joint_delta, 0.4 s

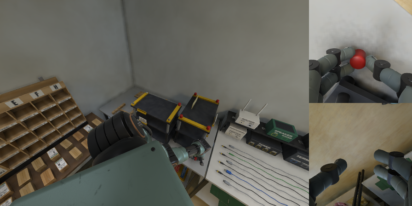R joints -40 12 130 0 -85 -70, 227 -302 951, 9 -15 -98, 21 97 -12, 36, tips 0 -27 145, 12 26 147, -12 26 147. L joints 23 2 48 -2 -65 -28, 531 275 822, 9 6 -99, -88 47 -5, 12, tips 0 14 145, 12 -15 147, -12 -15 146. Torso joints 924. Base. Head 65 40. Camera 88 77 1695, 32 69 -64, 91 -42 0

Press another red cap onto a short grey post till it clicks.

R500500500500500500501t500500500i500500500m500500500 L494500521501485500488t500490496i500509496m500508497 B500500500
